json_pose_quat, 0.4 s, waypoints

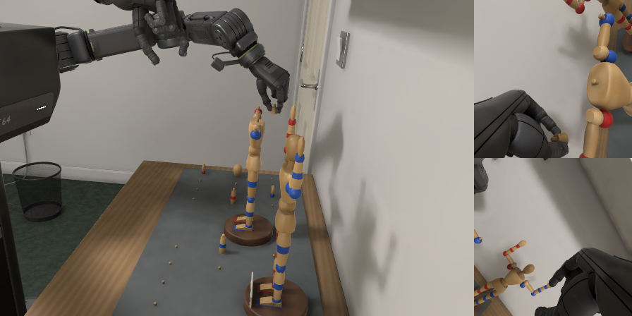R 539 -169 456, 38 -18 -91, 91 25 33, 18, tips 13 18 105, 13 61 105, 5 36 62, -9 34 55, -18 33 50. L 674 154 307, 16 34 -93, -91 41 0, 4, tips 13 -26 105, 13 -49 106, 6 -37 55, -8 -35 48, -18 -35 44. Base. Camera 769 -742 538, -18 91 -38, 97 22 6
{"right": {"position": [0.539, -0.169, 0.456], "rotation": [0.207, 0.611, 0.762, 0.050], "gripper": 0.018, "thumb": [0.013, 0.018, 0.105], "index": [0.013, 0.061, 0.105], "middle": [0.005, 0.036, 0.062], "ring": [-0.009, 0.034, 0.055], "little": [-0.018, 0.033, 0.050]}, "left": {"position": [0.674, 0.154, 0.307], "rotation": [0.160, -0.533, 0.824, 0.101], "gripper": 0.004, "thumb": [0.013, -0.026, 0.105], "index": [0.013, -0.049, 0.106], "middle": [0.006, -0.037, 0.055], "ring": [-0.008, -0.035, 0.048], "little": [-0.018, -0.035, 0.044]}, "base": [0.000, 0.000, 0.000]}

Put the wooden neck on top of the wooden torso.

{"right": {"rotation": [0.207, 0.613, 0.761, 0.049], "little": [-0.017, 0.033, 0.049]}, "left": {"position": [0.648, 0.074, 0.319], "rotation": [0.161, -0.535, 0.823, 0.105], "gripper": 0.000, "thumb": [0.013, -0.033, 0.103], "index": [0.014, -0.043, 0.104], "middle": [0.006, -0.037, 0.057], "ring": [-0.008, -0.035, 0.049], "little": [-0.017, -0.034, 0.046]}, "base": [0.000, 0.000, -0.001]}
